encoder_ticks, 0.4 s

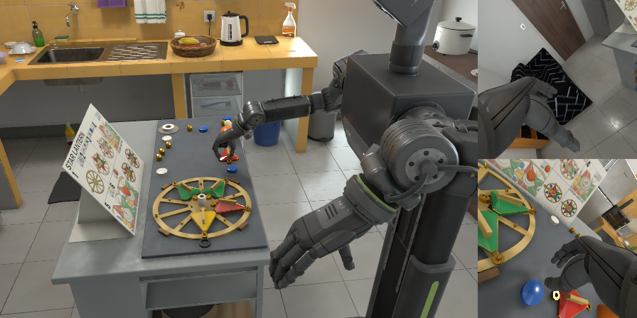R joints -25 51 13 109 34 -51 28, 413 -455 74, 4 -1 -100, 97 -25 4, 26, tips 13 20 105, 20 58 106, 5 59 106, -9 34 56, -18 33 50. L joints 56 119 -39 124 105 -61 16, 357 431 426, 0 0 -100, -100 0 0, 81, tips 13 10 103, 18 -89 104, 3 -90 105, -11 -90 102, -24 -88 86. Torso joints 853. Base. Camera 496 800 830, -9 -85 -52, -99 11 0
1769,2629,2191,3284,2434,1472,2367,26,13,20,105,20,58,106,5,59,106,-9,34,56,-18,33,50,2680,3399,1606,3461,3240,1351,2232,81,13,10,103,18,-89,104,3,-90,105,-11,-90,102,-24,-88,86,853,0,0,2048

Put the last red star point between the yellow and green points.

1617,2780,2267,3085,2936,1707,1890,26,13,20,105,20,58,106,5,59,105,-9,34,55,-18,33,50,2680,3398,1608,3460,3241,1350,2232,81,13,10,103,18,-89,104,3,-90,105,-11,-90,102,-24,-88,86,852,0,0,2048
